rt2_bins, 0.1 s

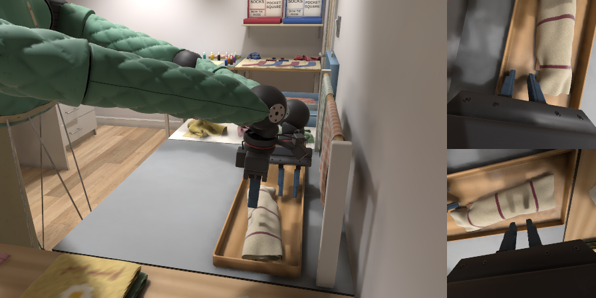R 857 -375 96, -8 1 -100, -5 -100 -1, 21. L 942 -214 27, -4 -47 -88, -99 10 -1, 26. Base. Camera 875 -1063 494, -11 92 -38, 99 12 -1

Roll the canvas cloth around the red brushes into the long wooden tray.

0 128 128 128 128 128 128 205 127 125 130 128 128 128 195 128 128 128
